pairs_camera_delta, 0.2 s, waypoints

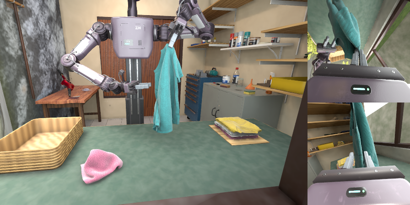R -32 -93 859, 93 -1 -36, -34 33 -88, 32. L 80 -270 749, -36 90 -25, 23 -17 -96, 3. Base. Camera 453, 0 -96 -27

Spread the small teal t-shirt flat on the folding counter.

R: position x=+25 y=-1 z=-16 rotation rx=+0.1 ry=-0.5 rz=+0.3 | L: position x=+0 y=+0 z=+0 rotation rx=-0.3 ry=+0.1 rz=-0.3 grip=+2 | base forward=+0 left=-1 turn_left=+0.0
